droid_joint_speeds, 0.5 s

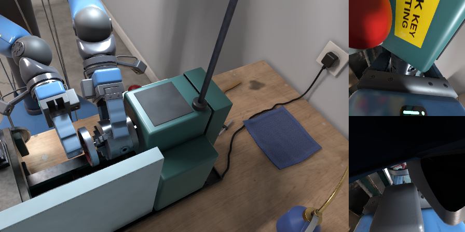R joints -24 23 71 -48 -30 -39, 744 -8 199, 96 2 -28, 28 -1 96, 22. L joints -12 23 81 -3 -49 -81, 744 77 199, 82 -14 -56, 57 0 82, 81. Torso joints 819. Camera 1053 -46 682, -48 41 -78, 50 85 14

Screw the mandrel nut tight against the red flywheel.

[-0.01, -0.01, -0.06, -0.32, 0.10, 0.31, 0.77, 0.00, 0.00, 0.00, 0.00, 0.00, 0.00, 0.24, 0.000]
